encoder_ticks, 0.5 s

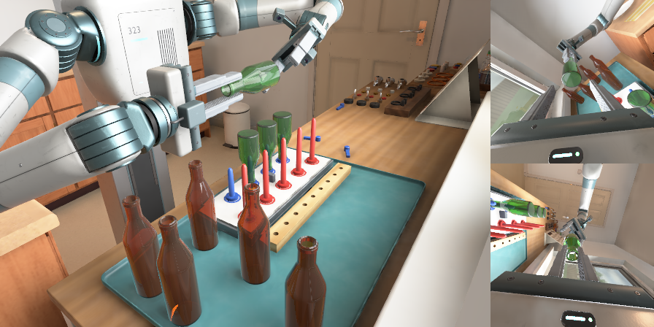R joints 41 57 -34 112 -34 54 -156, 526 -150 340, -1 100 1, 0 -1 100, 26. L joints 96 52 -100 128 -76 8 -57, 531 -7 335, 20 -95 -24, -76 0 -65, 88. Torso joints 714. Base. Camera 909 -606 498, -55 69 -47, 80 60 -5
2517,2691,1659,3320,1666,2657,269,26,3144,2635,912,3502,1188,2135,1405,88,714,0,0,2048

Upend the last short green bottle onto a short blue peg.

2513,2690,1661,3319,1668,2657,265,1,3320,2545,686,3505,1234,1971,1416,88,716,0,0,2048
